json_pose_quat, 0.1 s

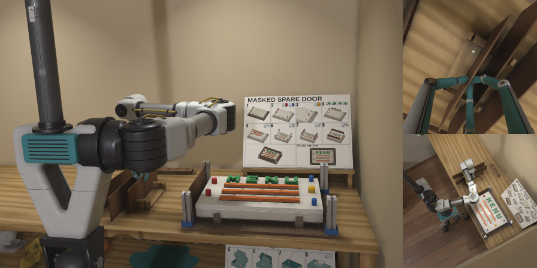R 545 26 83, 0 0 -100, 0 100 0, 0, tips 0 -10 199, 4 2 199, -4 2 199. Base. Camera -775 -545 609, 94 23 -25, 22 -97 -6
{"arm": {"position": [0.545, 0.026, 0.083], "rotation": [0.000, 0.002, -1.000, -0.001], "gripper": 0.000, "thumb": [0.000, -0.010, 0.199], "index": [0.004, 0.002, 0.199], "middle": [-0.004, 0.002, 0.199]}, "base": [0.000, 0.000, 0.000]}

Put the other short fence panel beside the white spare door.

{"arm": {"position": [0.545, 0.026, 0.084], "gripper": 0.038, "thumb": [0.000, 0.015, 0.189], "index": [-0.027, -0.016, 0.182], "middle": [0.026, -0.015, 0.181]}}
